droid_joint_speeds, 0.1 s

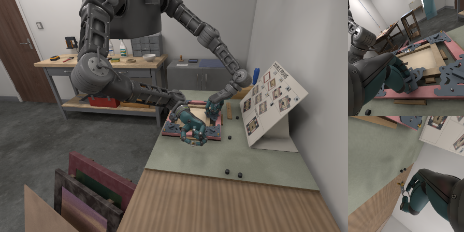R joints 33 49 -87 103 -25 -89 29, 453 -348 945, 26 -92 -29, 91 33 -23, 8, tips 18 30 107, 18 62 108, 7 45 63, -10 43 56. L joints 53 7 -83 48 -78 82 71, 430 2 897, -13 0 -99, 79 60 -10, 25, tips 15 -27 125, 23 -67 125, 7 -67 125, -10 -40 66. Torso joints 550. Base. Camera 646 -840 1392, -41 75 -52, 89 45 -5

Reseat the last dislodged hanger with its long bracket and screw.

[0.00, 0.00, 0.00, 0.00, 0.00, 0.00, 0.00, 1.00, 0.000, 0.000, 0.000, 0.000, 0.000, 0.000, 0.000, 0.000, 0.000, 0.000, 0.000, 0.000, 0.00, 0.00, 0.00, 0.00, 0.00, 0.00, 0.00, 0.74, 0.000, 0.000, 0.000, 0.000, 0.000, 0.000, 0.000, 0.000, 0.000, 0.000, 0.000, 0.000, 0.000, 0.000, 0.000, 0.00]
